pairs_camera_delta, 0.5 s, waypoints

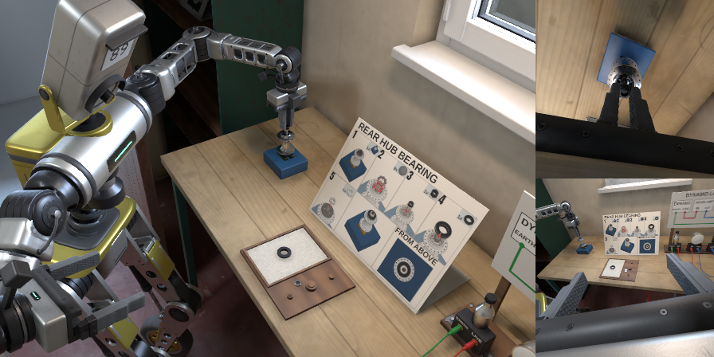R -221 144 719, 70 -24 68, 71 37 -60, 110. L 55 -163 1507, 0 76 65, 78 -41 47, 15. Base. Camera 1019, 0 -76 -65

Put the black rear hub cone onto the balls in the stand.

R: position x=+0 y=+0 z=+0 | L: position x=+0 y=+12 z=+10 grip=-3
